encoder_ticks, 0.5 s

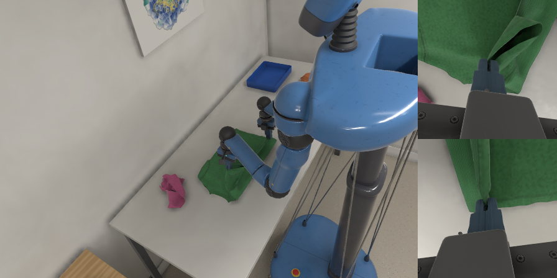R joints 7 0 99 -1 -105 -98, 416 -263 847, -9 0 -100, 100 1 -9, 3. L joints -21 8 102 -2 -105 -69, 473 71 913, 11 0 -99, -99 -1 -11, 2. Torso joints 750. Base. Camera -175 901 2086, 49 -55 -68, -83 -54 -16
2133,2053,3179,2039,854,928,3,1805,2138,3213,2022,857,1264,2,750,0,0,2048

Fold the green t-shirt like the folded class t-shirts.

2126,2086,3103,2035,873,936,0,1838,2229,2958,2051,949,1239,0,750,0,0,2048
